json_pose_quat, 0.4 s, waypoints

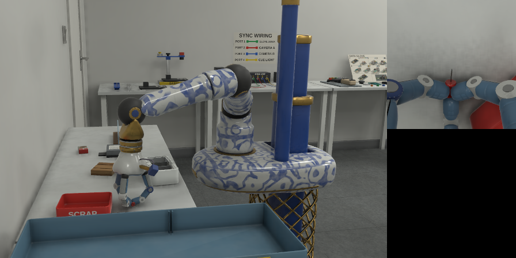R 497 383 4, 5 5 -100, 100 6 6, 3, tips 0 -11 132, 7 4 132, -8 4 132. Base. Camera 594 1426 451, -25 -94 -22, -97 25 1
{"arm": {"position": [0.497, 0.383, 0.004], "rotation": [0.003, 0.686, 0.727, 0.037], "gripper": 0.003, "thumb": [0.000, -0.011, 0.132], "index": [0.007, 0.004, 0.132], "middle": [-0.008, 0.004, 0.132]}, "base": [0.000, 0.000, 0.000]}

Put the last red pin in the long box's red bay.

{"arm": {"position": [0.497, 0.383, 0.038], "rotation": [0.002, 0.686, 0.727, 0.037], "gripper": 0.000, "thumb": [0.000, -0.007, 0.129], "index": [-0.001, 0.000, 0.127], "middle": [0.000, 0.000, 0.127]}}
